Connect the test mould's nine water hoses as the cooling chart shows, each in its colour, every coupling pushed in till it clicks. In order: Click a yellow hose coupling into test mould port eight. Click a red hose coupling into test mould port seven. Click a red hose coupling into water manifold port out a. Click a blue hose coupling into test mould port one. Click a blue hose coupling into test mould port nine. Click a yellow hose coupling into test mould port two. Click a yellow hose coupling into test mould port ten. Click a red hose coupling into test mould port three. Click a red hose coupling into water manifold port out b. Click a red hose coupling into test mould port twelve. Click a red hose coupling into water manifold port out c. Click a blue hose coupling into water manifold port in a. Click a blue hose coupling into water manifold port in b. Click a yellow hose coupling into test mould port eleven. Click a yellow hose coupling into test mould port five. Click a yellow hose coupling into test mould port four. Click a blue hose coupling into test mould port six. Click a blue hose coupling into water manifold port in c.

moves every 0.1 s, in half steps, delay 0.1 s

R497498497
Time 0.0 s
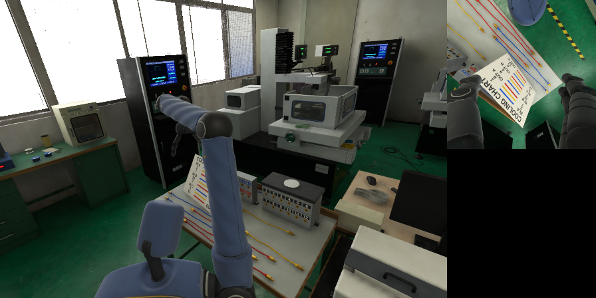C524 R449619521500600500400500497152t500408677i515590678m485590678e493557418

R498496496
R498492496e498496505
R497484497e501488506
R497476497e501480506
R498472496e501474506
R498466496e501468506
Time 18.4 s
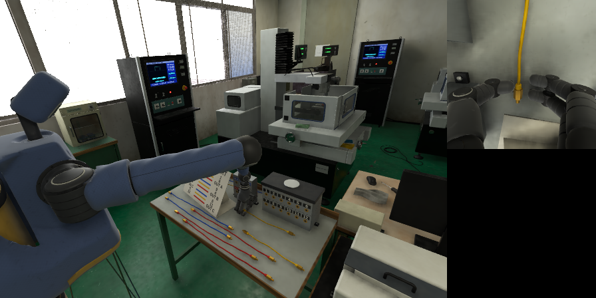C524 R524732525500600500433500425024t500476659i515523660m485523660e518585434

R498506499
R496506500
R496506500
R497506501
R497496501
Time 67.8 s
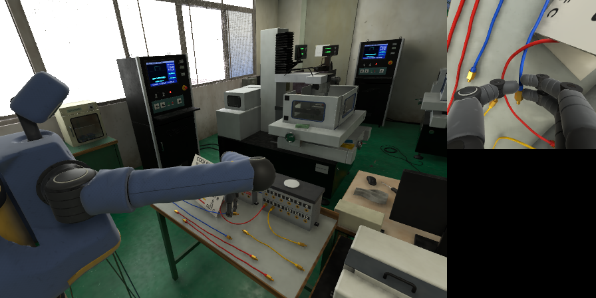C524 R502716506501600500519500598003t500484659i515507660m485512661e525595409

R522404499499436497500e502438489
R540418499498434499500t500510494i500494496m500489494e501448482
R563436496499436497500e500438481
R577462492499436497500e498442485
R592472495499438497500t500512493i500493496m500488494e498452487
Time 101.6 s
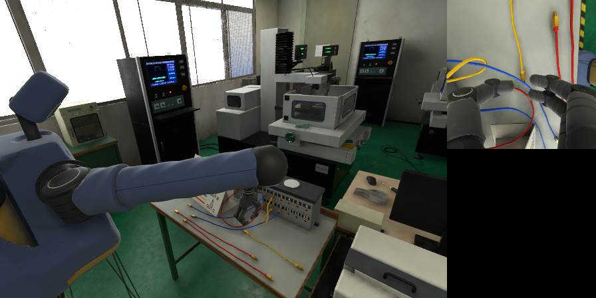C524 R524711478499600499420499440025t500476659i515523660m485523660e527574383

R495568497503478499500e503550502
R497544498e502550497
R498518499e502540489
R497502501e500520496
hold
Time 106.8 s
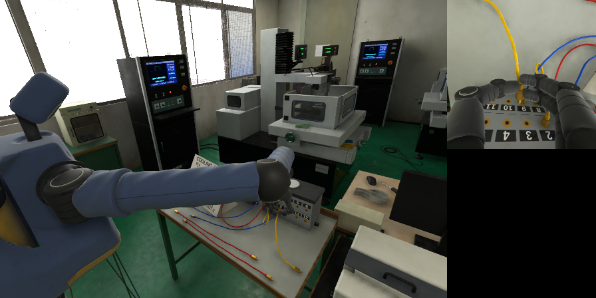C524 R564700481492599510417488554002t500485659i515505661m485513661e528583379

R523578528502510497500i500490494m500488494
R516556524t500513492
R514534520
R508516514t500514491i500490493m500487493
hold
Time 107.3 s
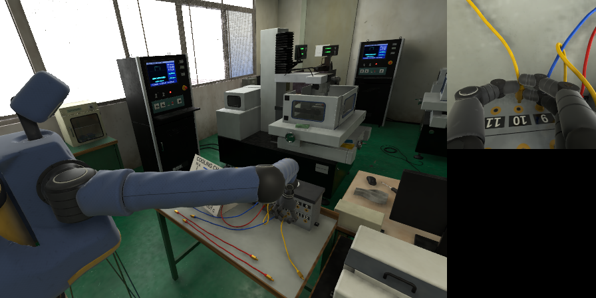C524 R574720488493599512426487566001t500485659i515504660m485513661e528593390

hold
Rt500515491i500489493m500486493
hold
hold
hold
Rt500516490i500488493m500485492
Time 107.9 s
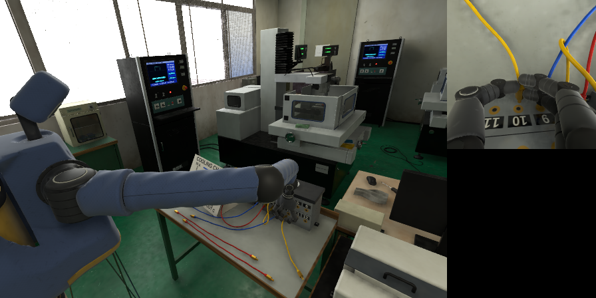C524 R574721489494599512425488565001t500485659i515504660m485513661e528594391

R501496503
R504494505497500501500
R506494506
R505494508497498501500
R505494508
R502494508
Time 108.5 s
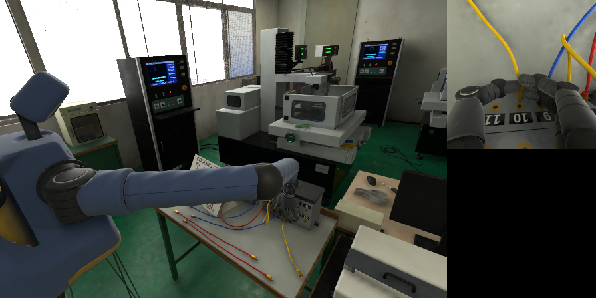C524 R576720490493599511425488565001t500485660i515503661m485513661e527594395

R502496504
R502496504
R503496507
R502496508
R504496509
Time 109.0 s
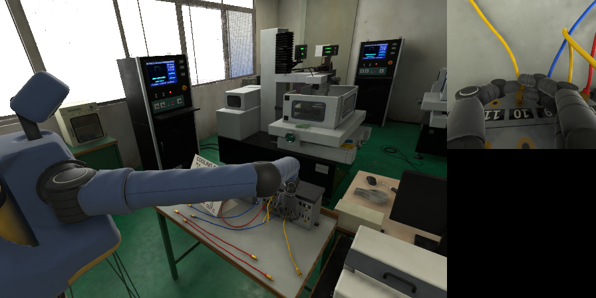C524 R578720492493599510425488565001t500485660i515503661m485513661e527594398

R507496509
R505496510
R505498510502500497500
R509496512
R511496513
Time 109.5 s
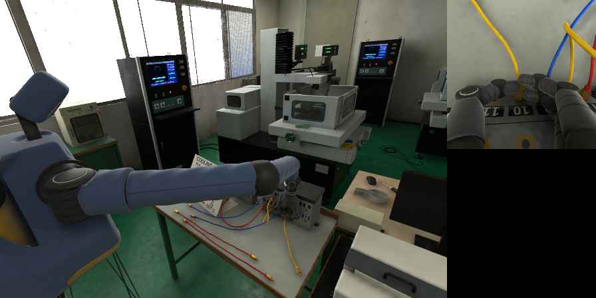C524 R579720494494599511425488565001t500485660i515503661m485513661e527594400

R511496516
R510496515
R513496517
R497498501500500500500
R497498501501500498500
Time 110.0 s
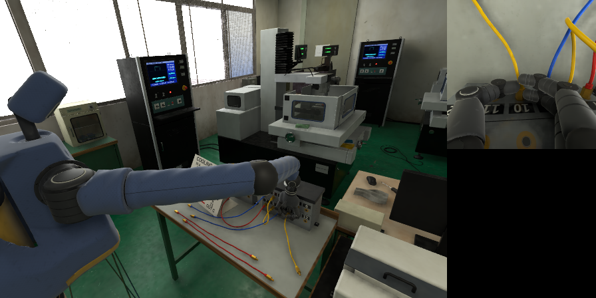C524 R580720495494599511425488565000t500486660i515503661m485514661e526595402

hold
hold
hold
hold
hold
R496496500
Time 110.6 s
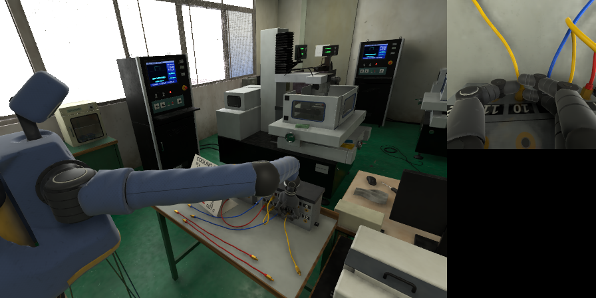C524 R580721495495599511425489565000t500485660i515503661m485513661e527595400

R495496497
R493496496
hold
hold
R496494500
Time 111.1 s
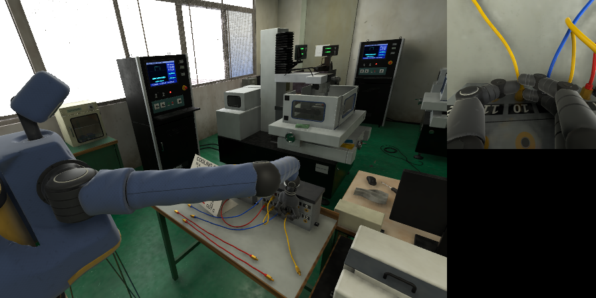C524 R580720495495599511425489565000t500485660i515503661m485513661e527595399

hold
hold
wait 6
Rt500509493i500497495m500492494
Rt500498497i500511498m500503497
Rt500491500i500517499m500509499
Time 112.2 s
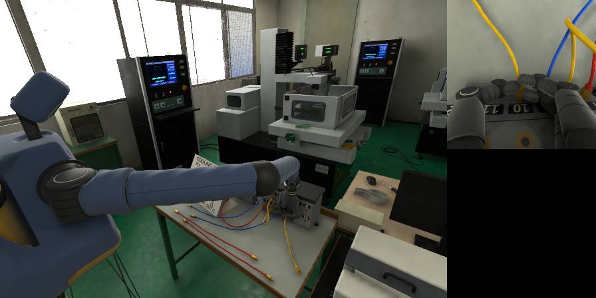C524 R580720495495599511425489565001t500485660i515504661m485513661e527594400

Rt500489501i500518500m500510499
R497496501t500491501
Rt500497499i500506500m500504500
Rt500500499i500501500
hold
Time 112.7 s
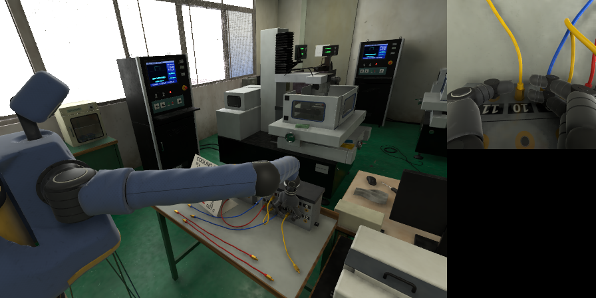C524 R579720495495599511425489565026t500475659i515523660m485523660e527595400

hold
R496496495
R487496487
R477494477
R468482467
R464464460502502501500
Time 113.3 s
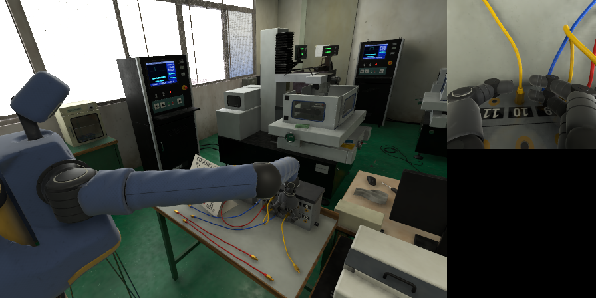C524 R578720492495599511425489565025t500475659i515523660m485523660e527594396

R462436459502506501500
R461416453500514500500
R453424439497532501500e498472417
R447450421495548501500e495484411
R447484410495560501500e491502410
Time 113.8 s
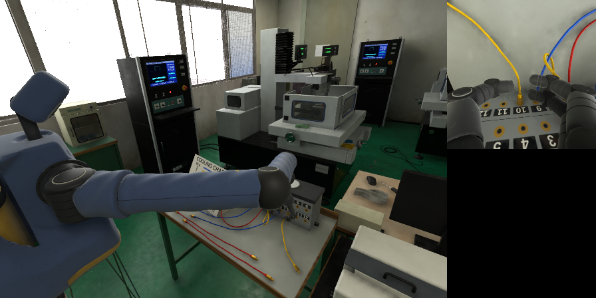C524 R568705480497599512433489573025t500475659i515523660m485523660e528587374

R451510407493568503500e489516414
R452520408493570503500e485516424
R452526413493570503500e487520432
R456516418493570503500
R454524414494570506500
